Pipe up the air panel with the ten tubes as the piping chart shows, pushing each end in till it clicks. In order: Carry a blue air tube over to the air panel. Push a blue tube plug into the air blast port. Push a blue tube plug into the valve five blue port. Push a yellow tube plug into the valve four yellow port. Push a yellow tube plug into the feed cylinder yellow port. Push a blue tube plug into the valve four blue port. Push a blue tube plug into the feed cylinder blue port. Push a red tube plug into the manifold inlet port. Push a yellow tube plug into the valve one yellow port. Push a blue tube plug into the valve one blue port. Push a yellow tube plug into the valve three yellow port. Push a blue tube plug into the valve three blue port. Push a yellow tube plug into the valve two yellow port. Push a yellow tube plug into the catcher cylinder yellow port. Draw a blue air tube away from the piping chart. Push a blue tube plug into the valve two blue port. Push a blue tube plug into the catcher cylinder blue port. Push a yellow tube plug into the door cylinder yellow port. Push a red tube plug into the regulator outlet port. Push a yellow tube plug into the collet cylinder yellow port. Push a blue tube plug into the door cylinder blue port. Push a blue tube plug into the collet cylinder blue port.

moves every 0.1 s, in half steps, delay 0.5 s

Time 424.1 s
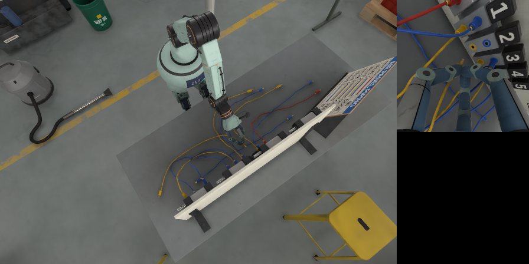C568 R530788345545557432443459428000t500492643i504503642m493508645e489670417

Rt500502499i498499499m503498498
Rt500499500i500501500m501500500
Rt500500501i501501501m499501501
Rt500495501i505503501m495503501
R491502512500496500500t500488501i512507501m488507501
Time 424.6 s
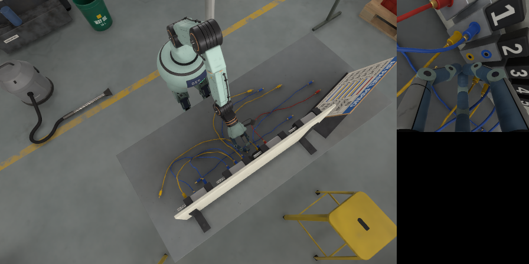C568 R534790338545558432444460428003t500489646i508504645m492504646e491675413

R482506528500492500500
R475510536500490500500t500492500
R473516539500490500500
R475522536502488499500
R475526532502488499500
R476530529500488500500
R481530524500490500500
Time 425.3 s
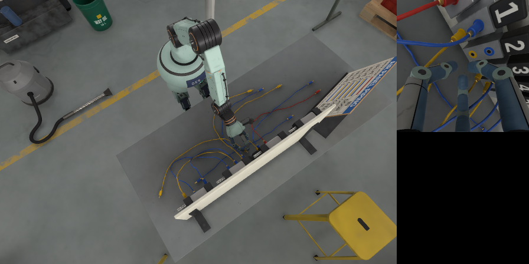C568 R533791341547558434446459426022t500480647i516509646m484509647e490675413

R490520514500494500500
R496508506
hold
hold
R509502488t500504500i497498500m504498500
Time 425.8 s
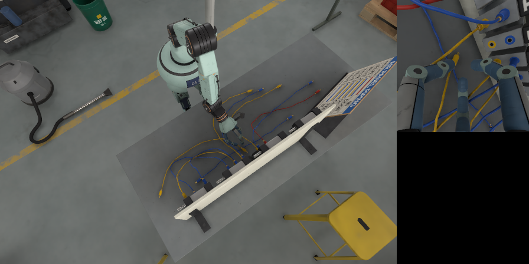C568 R526797350553559439454460421029t500477647i520511647m480511647e486677410

R519504476t500511500i490494500m505497500
R527508469t500508500m505497500
R528512465t500506500i495497500m505497500
R525520468t500503500i497498500m505497500
R521524476t500504498i496498497m505497497
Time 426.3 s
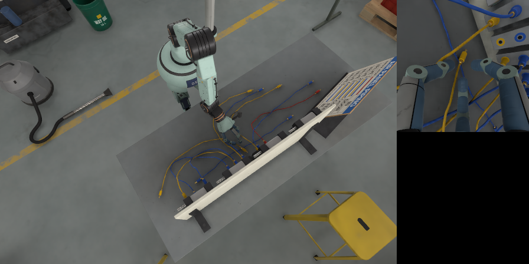C568 R524800352555559440456459420029t500477647i520511647m480511647e485679408

R512524487t500501499i499499499m502499499
R505518496m501499500
R501510497t500499501i501501501
R501504497t500501500i499499500m501499499
R504502488t500505498i494497497m505496496
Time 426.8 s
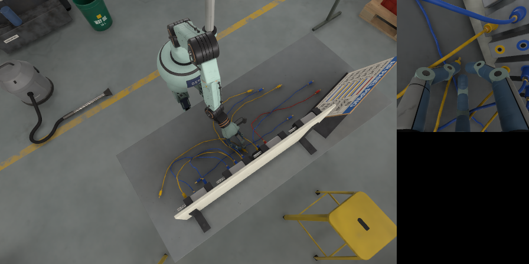C568 R531803344555559440456460420011t500487647i511507647m487508647e488683406

R510502473t500507497i492495495m507495495
R511502466i493496496
R509500471t500504498i496498498m505495497
R502484487t500500499i501500500m501497499
R493468505t500492501i508505502m493501501
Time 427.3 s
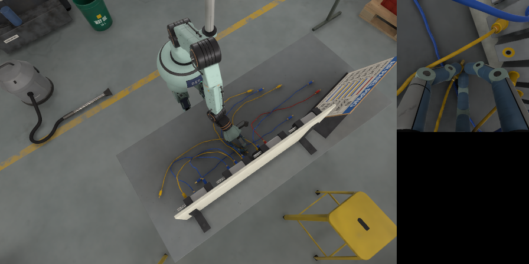C568 R533806342555559440456460420007t500489646i510506646m490506646e490687404

R479466524t500487502i513508503m488506502
R466476537t500488501i512508502m488506502
R468490535
R476498528t500497500
R486502515
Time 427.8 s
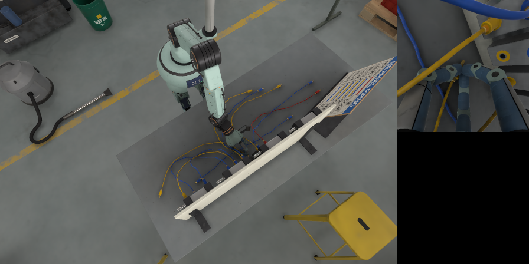C568 R535805336555559440456460420000t500491645i506503644m493505644e490688403

hold
hold
hold
hold
R511502488t500511500i491494500m510495500
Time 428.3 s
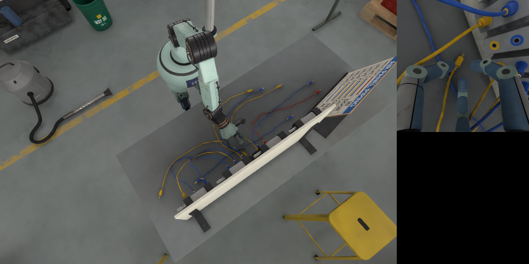C568 R528800344555559440456460420029t500477646i519511646m481511646e486681406

R520506474
R527516467t500502499i498498499m503499499
R525524468t500505498i493496497m508496497
R516526479t500501500i499499500m502499500
R506524494t500506499i494497499m506496498
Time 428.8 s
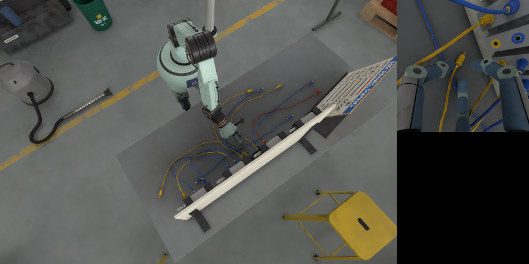C568 R527800345555559440456460420030t500477646i520512646m480511646e486681406

R502514499t500507497i493496496m507495496
R502504499t500507497i491495495m509495495
R506502494t500506497
R510502486
R513500483t500504498i498499499m504494497
